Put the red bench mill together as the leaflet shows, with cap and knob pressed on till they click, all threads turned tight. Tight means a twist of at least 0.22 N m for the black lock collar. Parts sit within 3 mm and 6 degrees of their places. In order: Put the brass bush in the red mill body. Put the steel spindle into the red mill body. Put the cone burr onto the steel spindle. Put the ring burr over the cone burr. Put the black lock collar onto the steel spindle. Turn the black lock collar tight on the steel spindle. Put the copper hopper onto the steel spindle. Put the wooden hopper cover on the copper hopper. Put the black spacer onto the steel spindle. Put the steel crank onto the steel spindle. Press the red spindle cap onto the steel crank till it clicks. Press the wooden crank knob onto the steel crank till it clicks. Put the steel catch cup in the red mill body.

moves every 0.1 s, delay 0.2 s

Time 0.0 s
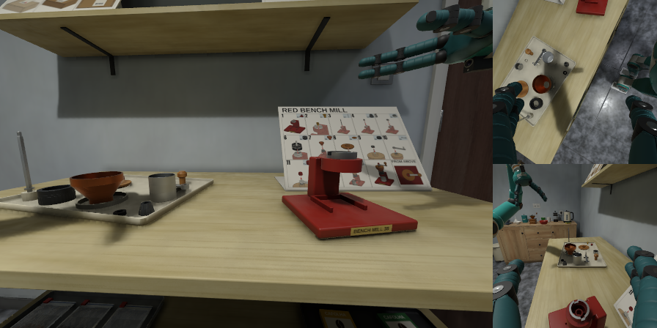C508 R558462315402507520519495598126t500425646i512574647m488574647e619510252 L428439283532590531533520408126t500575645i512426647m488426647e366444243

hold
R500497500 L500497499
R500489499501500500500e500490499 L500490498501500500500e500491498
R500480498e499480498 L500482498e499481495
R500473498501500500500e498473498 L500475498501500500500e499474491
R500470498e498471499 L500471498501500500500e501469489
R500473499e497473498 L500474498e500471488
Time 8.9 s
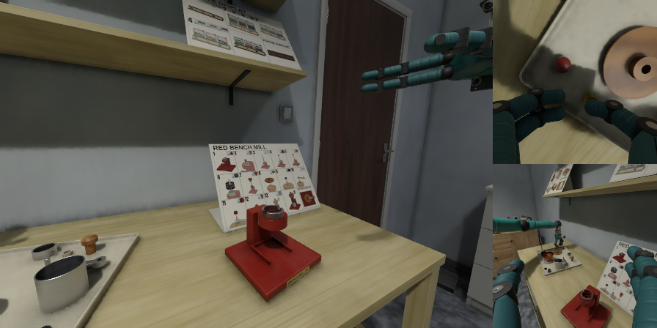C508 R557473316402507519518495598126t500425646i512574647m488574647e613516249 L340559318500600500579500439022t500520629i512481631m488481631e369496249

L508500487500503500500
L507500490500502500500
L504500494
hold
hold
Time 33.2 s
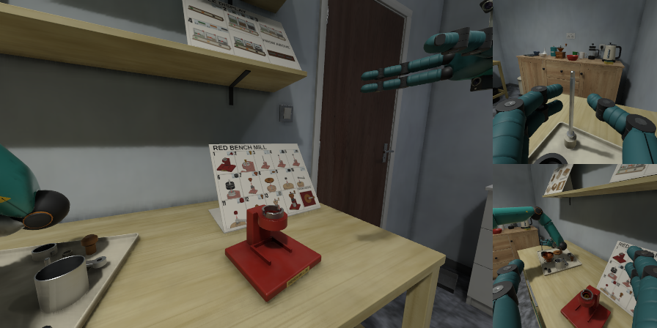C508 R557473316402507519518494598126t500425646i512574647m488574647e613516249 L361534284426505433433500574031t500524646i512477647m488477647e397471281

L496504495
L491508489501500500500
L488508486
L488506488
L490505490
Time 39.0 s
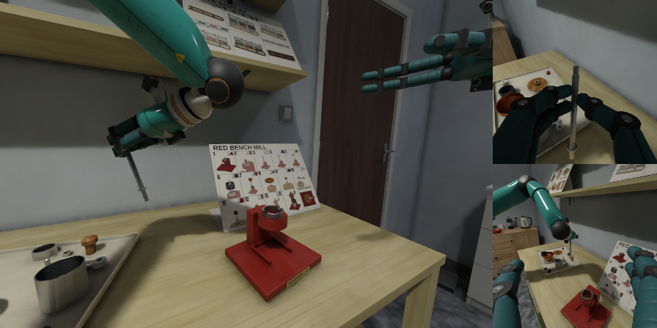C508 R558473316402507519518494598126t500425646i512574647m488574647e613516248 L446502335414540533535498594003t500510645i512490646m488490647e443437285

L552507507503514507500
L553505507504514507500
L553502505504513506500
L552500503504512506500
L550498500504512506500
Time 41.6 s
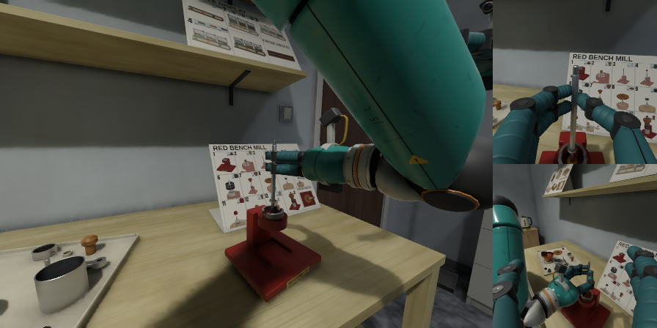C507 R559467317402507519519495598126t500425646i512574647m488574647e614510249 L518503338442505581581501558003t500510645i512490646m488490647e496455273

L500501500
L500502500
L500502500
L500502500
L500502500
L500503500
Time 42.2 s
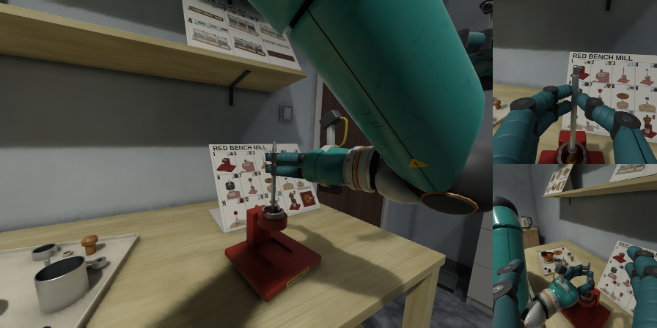C507 R559467317402507519519495598126t500425646i512574647m488574647e614510249 L518504338442505581581501558003t500510645i512490646m488490647e496456273

hold
L500502500
L500502500
L500504500
L500505500
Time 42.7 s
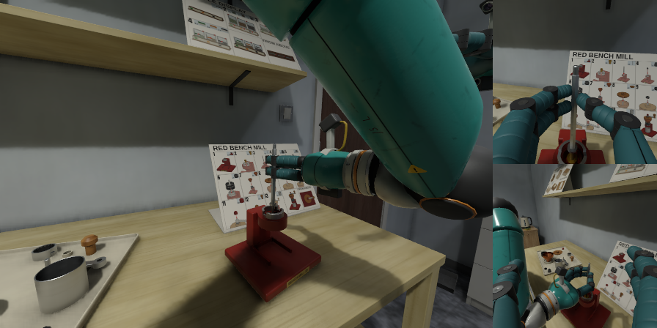C507 R559467317402507519519495598126t500425646i512574647m488574647e614510249 L518505338442505581581501558003t500510645i512490646m488490647e496457273

L501505500
L501505500
L500505500
L500505500
L500505500
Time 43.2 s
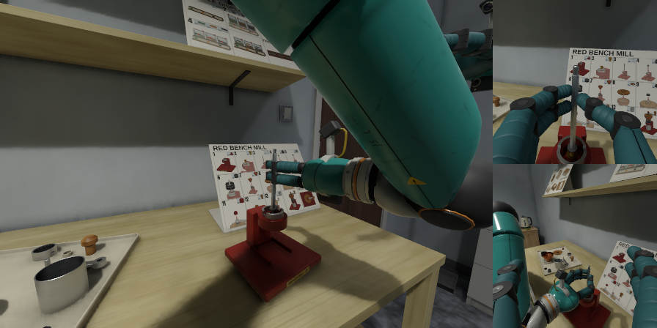C507 R559467317402507519519495598126t500425646i512574647m488574647e614510249 L518508338442505581581501558003t500510645i512490646m488490647e497459273

L500505500
L500505500
L500506500
L500506500
L500500500
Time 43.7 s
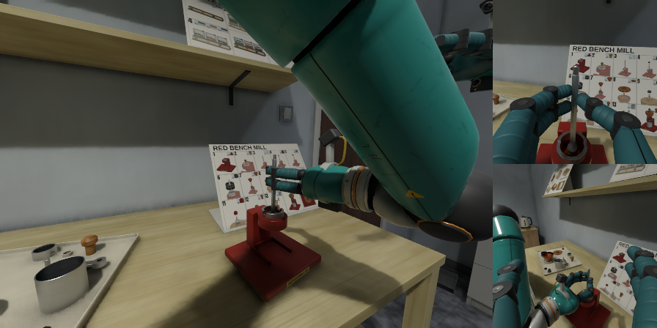C507 R559467317402507519519495598126t500425646i512574647m488574647e614510249 L518511338442505581581501558003t500510645i512490646m488490647e497462273

hold
hold
hold
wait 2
Lt500489495m500510496
Lt500495498i500505498m500505498
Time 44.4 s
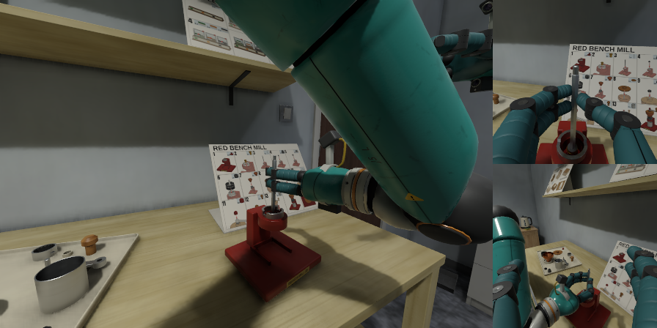C507 R559467317402507519519495598126t500425646i512574647m488574647e614510249 L518511338442505581581501558004t500510645i512490647m488490647e497462273

Lt500501500i500499500m500499500
Lt500502500i500498500m500498500
Lt500503500i500497500m500497500
Lt500503500i500496500m500496500
Lt500507500i500493500m500494500
Li500495500
hold
Lm500498500
hold
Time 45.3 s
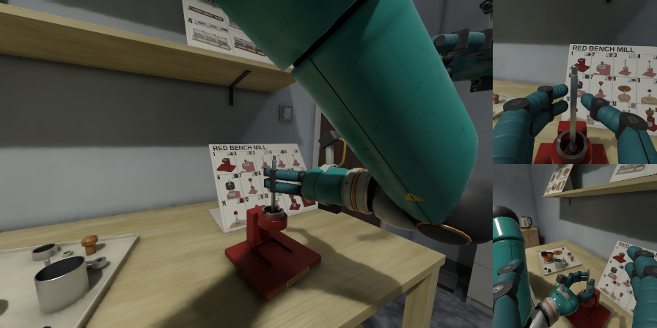C507 R559467317402507519519495598126t500425646i512574647m488574647e614510249 L518511338442505581581501558019t500518646i512482647m488483647e497462273

L502499496
L506498491
L510496486499500499500
L512495483498500497500
L511495484497500496500
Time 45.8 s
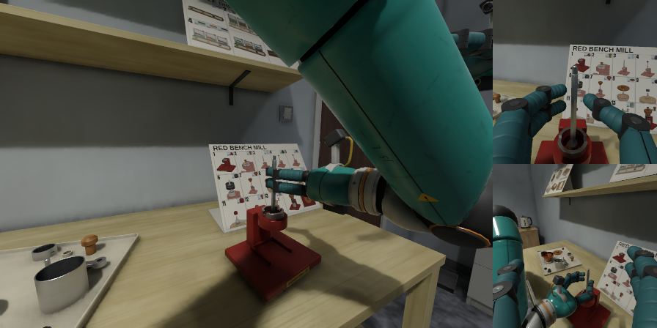C507 R559467317402507519519495598126t500425646i512574647m488574647e614510249 L521510335442506581581501558021t500519646i512482647m488482647e498461271

L509496487497500497500
L505497493497500498500
L502499497
hold
hold
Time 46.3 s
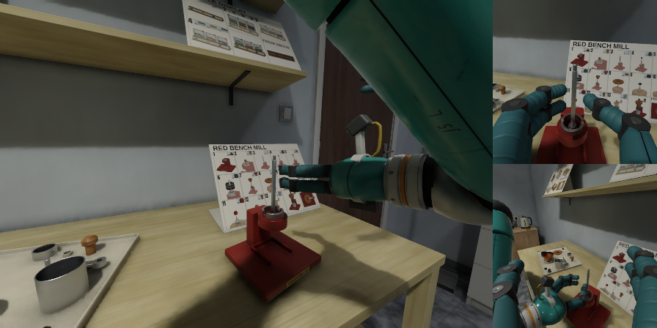C507 R559467317402507519519495598126t500425646i512574647m488574647e614510249 L525508329443513581582500558021t500519646i512482647m488482647e499457270

L499500500500499500500t500501500
L490499497498497499500t500506500i500495500m500495500
L479499494495494497500e490482506
L464504490491490494500t500504500e487472505
L453512486489487491500e479472510
L447516484488485490500i500499500e469479519
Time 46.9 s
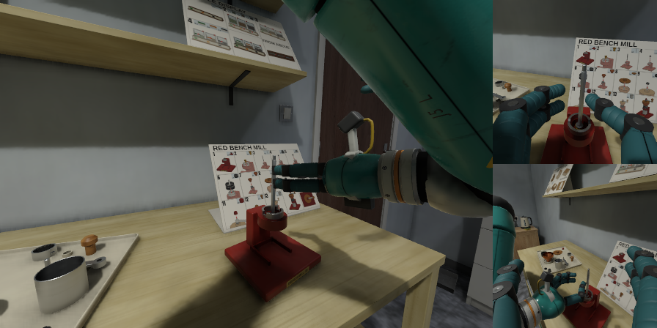C507 R559467317402507519519495598126t500425646i512574647m488574647e614510249 L518509327438519576578500563029t500524646i512478647m488478647e495450272

L446521483487484490500e462487524
L445520483487484490500
L446518484488485489500
L445520484488485488500
L445520483488485489500
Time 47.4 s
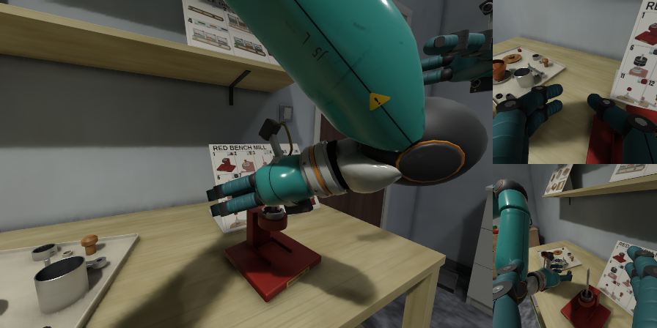C507 R559467317402507519519495598126t500425646i512574647m488574647e614510249 L489519317427546551559504581031t500525646i512477647m488477647e474441283

L445520483488485489500
L445520483488485488500e433503511
L445519484489485487500
L446519484490486487500
L449520484491488488500
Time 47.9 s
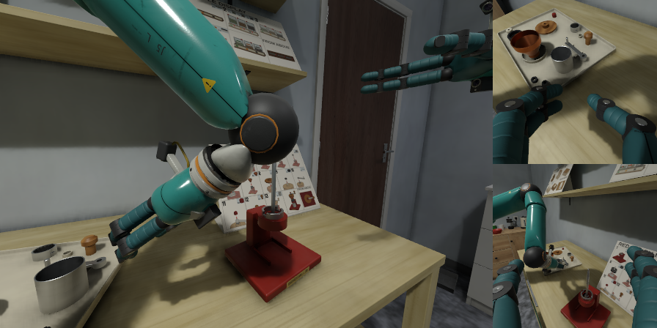C507 R559467317402507519519495598126t500425646i512574647m488574647e614510248 L459531307431570518536512592031t500525646i512477647m488477647e439441290

L456520487492489490500
L465522490494491492500
L475523492496494494500
L487522496498497497500
L496518499499499499500
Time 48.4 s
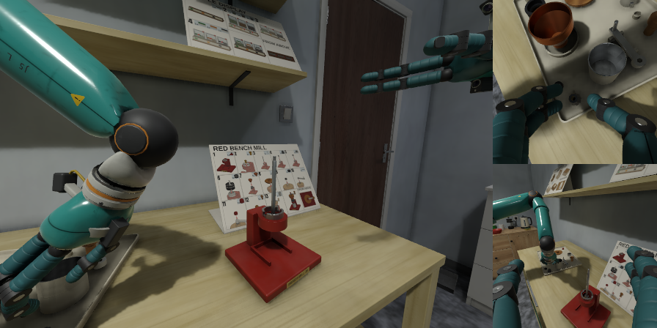C507 R559467317402507519519495598126t500425646i512574647m488574647e614510248 L435543300445583494520520596031t500525646i512477647m488477647e413446286

L500510500
L500503500
hold
L500500500
hold
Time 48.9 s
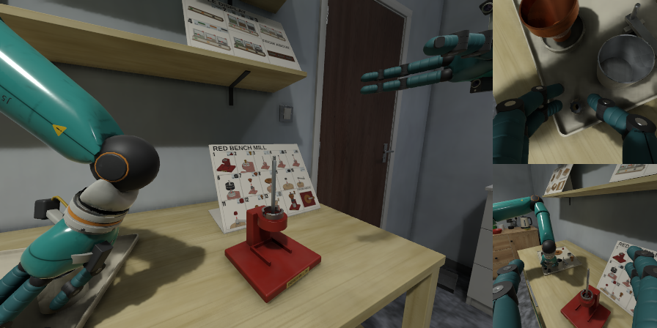C507 R559467317402507519519495598126t500425646i512574647m488574647e614510248 L433549299447584492519521596031t500525646i512477647m488477647e412449287

L502501499
L503502499500500499500
L503504499
L502504499
L502505500
L501505500
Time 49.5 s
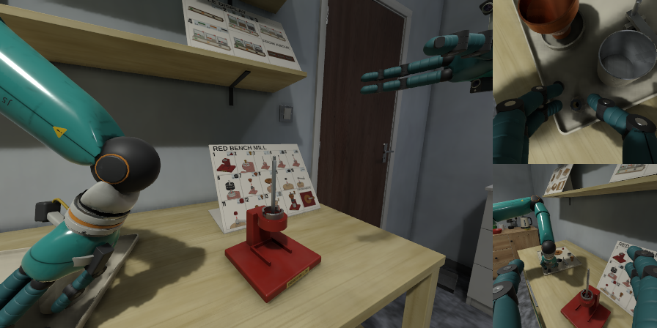C507 R559467317402507519519495598126t500425646i512574647m488574647e614510248 L434550299448585492519521596031t500525646i512477647m488477647e413450287

L500505500
L500505500
L500505500
L500505500
L500505500
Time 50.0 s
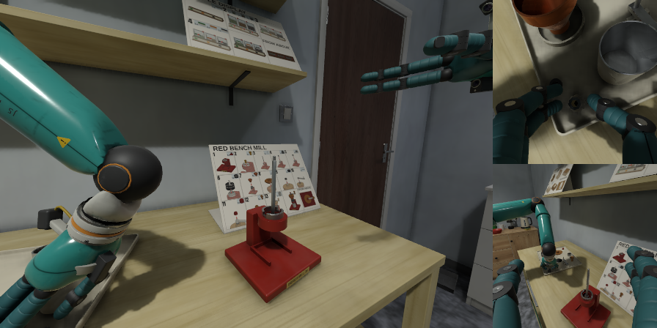C507 R559467317402507519519495598126t500425646i512574647m488574647e614510248 L434553299448585492519521596031t500525646i512477647m488477647e413452288

L500505499
hold
hold
hold
Lt500491500i500509500m500509500
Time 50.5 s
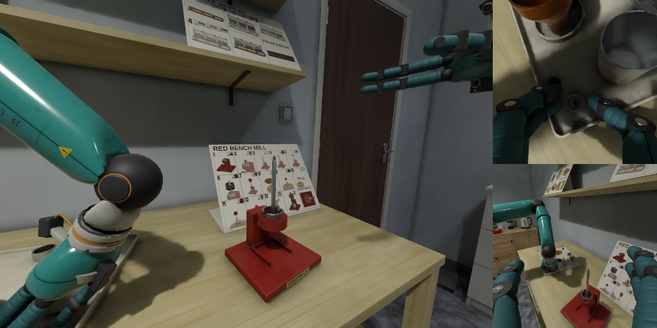C507 R559467317402507519519495598126t500425646i512574647m488574647e614510248 L434555298448585492519521596031t500525646i512477647m488477647e414454289

Lt500498499i500502499m500502499
Lt500494499i500505499m500505499
Lt500495500i500505500m500506500
Lt500496500i500504500m500504500
Lt500496500i500504500m500504500
Lt500499500i500501500m500502500
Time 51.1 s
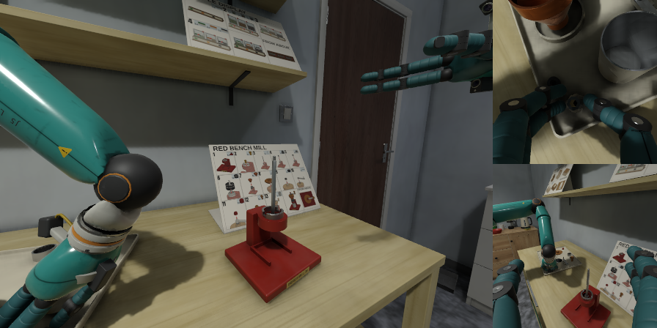C507 R559467317402507519519495598126t500425646i512574647m488574647e614510248 L434555298448585492519521596017t500517645i512483646m488483647e414454288

Lt500496498i500502499m500504498
Lt500493497i500504498m500507497
hold
Lm500507498
hold
Li500501500
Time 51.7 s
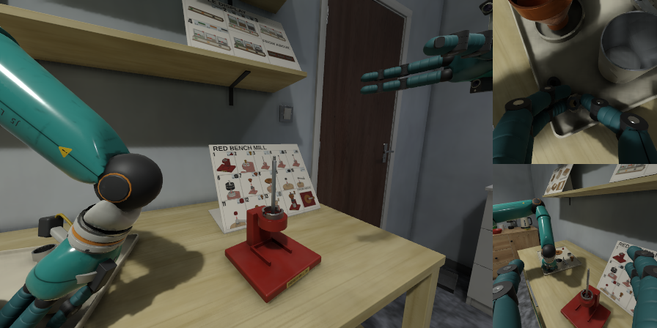C507 R559467317402507519519495598126t500425646i512574647m488574647e614510248 L434555298448585492519521596013t500516645i512488645m488484646e414454288

hold
hold
L500492501500501500500e501492499
L503483502500502500500
L512475505500505500500
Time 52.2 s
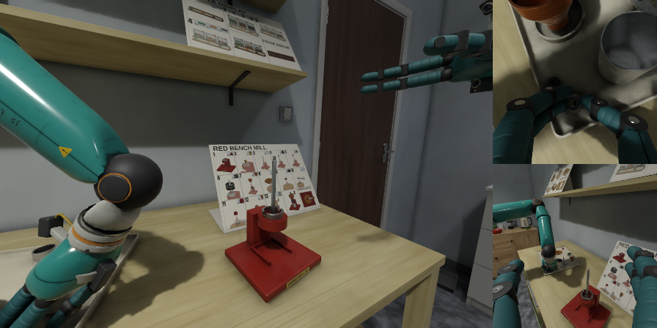C507 R559467317402507519519495598126t500425646i512574647m488574647e614510249 L434554299448585492520521596012t500515645i512489645m488483647e414452288

L521471509500509500500
L531469513500514500500
L539469516500518500500
L542469518500519500500
L542469518500519500500
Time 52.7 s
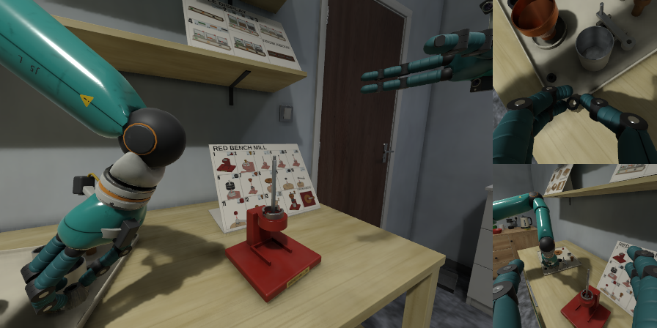C507 R559467317402507519519495598126t500425646i512574647m488574647e614510249 L448538304447585504539521590012t500515645i512489645m488483647e421443288

L542470518500519500500e529483499
L542471518500519500500
L542470518500520500500
L542470518500520500500
L542470518500519500500
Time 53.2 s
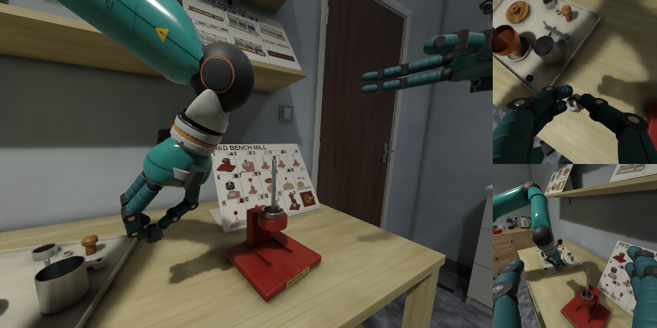C507 R559467317402507519519495598126t500425646i512574647m488574647e614510249 L471521315452585522569521569012t500515645i512489644m488483647e436435288

L542470518500519500500
L541470518500520500500
L541471518500519499500
L540472517500519499500t500495499m500508497
L537473516500518500500e519492494
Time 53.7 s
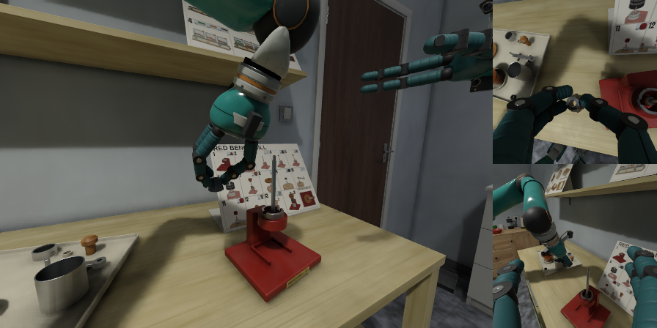C507 R559467317402507519519495598126t500425646i512574647m488574647e614510249 L494505325463585538589521540012t500515645i512489644m488483647e448430285

L533476514500516500500
L530479513500514500500
L525483512501512500500
L522488510501510499500
L516496507500508499500
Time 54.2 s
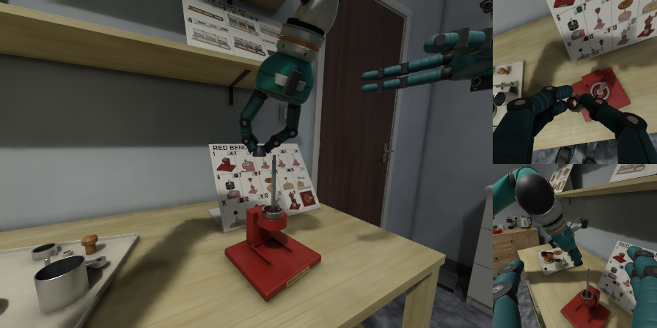C508 R557473316402507519518494598126t500425646i512574647m488574647e613516249 L510498332475585546597522513012t500515645i512490644m488484647e456435282

L510503504500505500500
L505504502
hold
hold
hold
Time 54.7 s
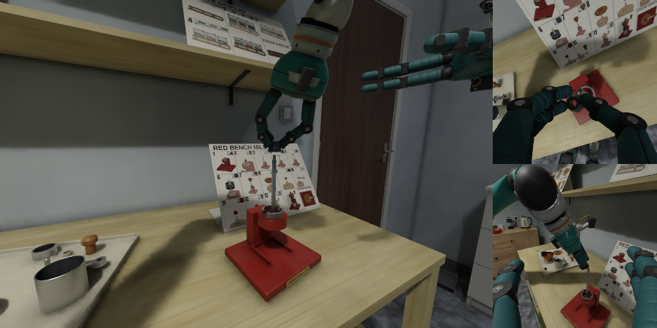C508 R557473316402507519518495598126t500425646i512574647m488574647e613516249 L516498334479585548598521505012t500515645i512490644m488484647e459436282

L501501506500501499500
L502501512499501499500
L502502512
L501501508
L500501504500501500500
L500500501
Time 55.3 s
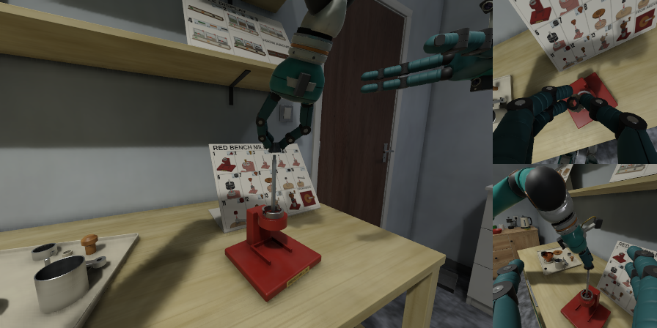C508 R558474316402507519518495598126t500425646i512574647m488574647e613516248 L516499338480586548598520504012t500515645i512490644m488484647e460438283

hold
hold
L500501500
L500503500
L500505500
L501505500
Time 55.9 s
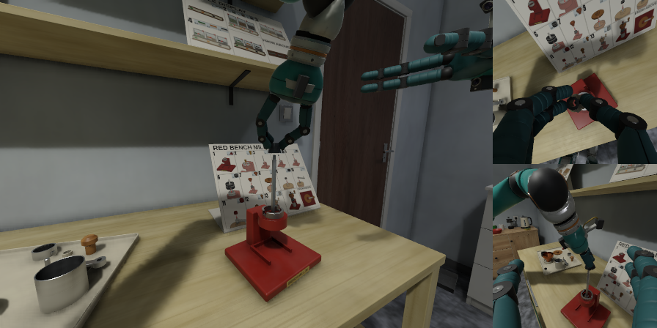C508 R557473316402507519518495598126t500425646i512574647m488574647e613516249 L516499339481586548598520503012t500515645i512490644m488484647e459439283

L501505500500499500500
L501505500
L500505500
L500505500
L500505500
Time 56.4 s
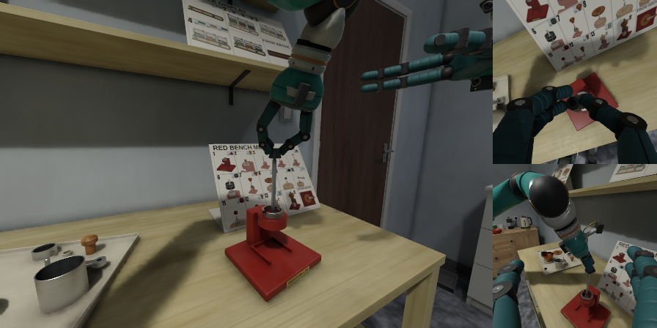C508 R557474316402507519518495598126t500425646i512574647m488574647e613516249 L517502339480586548598520504012t500515645i512490644m488484647e460440284

L500505499
L500503499
L500501500
hold
hold
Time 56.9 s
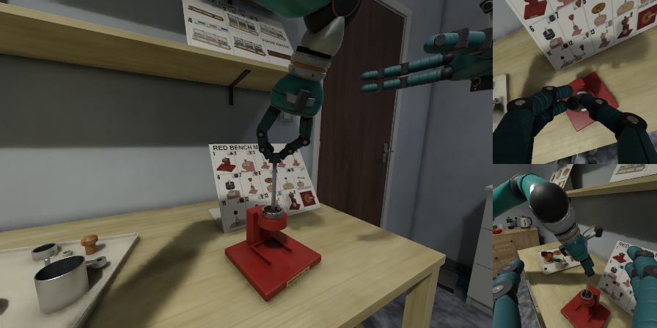C508 R557473316402507519518495598126t500425646i512574647m488574647e613516249 L517504339480586548598520504012t500515645i512490644m488484647e460441284

L500511500
L500522500
L500529500
L500529500500500500500
L500530499
L500530499
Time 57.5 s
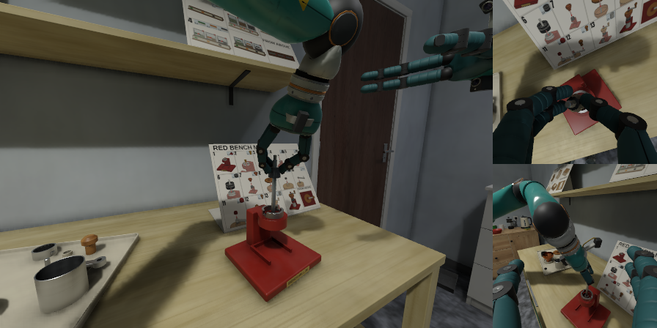C508 R557474316402507519518495598126t500425646i512574647m488574647e613516248 L517514339480586548598520504012t500515645i512490644m488484647e461445286

L500528500
L500525500
L500520500
L500514499
L500507499
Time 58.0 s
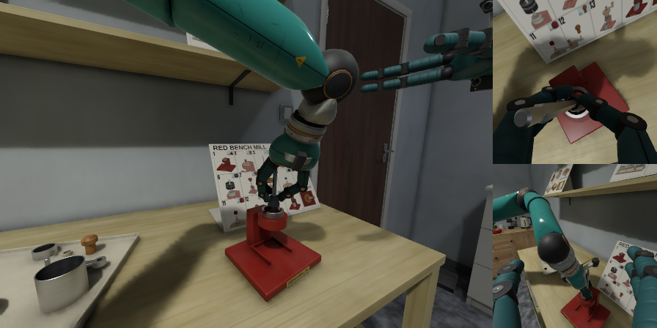C508 R557473316402507519518495598126t500425646i512574647m488574647e613516249 L517530339480586548598521504012t500515645i512490644m488484647e463454288

hold
hold
Lt500496498i500501500m500507498
Lt500499499i500501500m500502499
Lt500501500i500499500m500499500
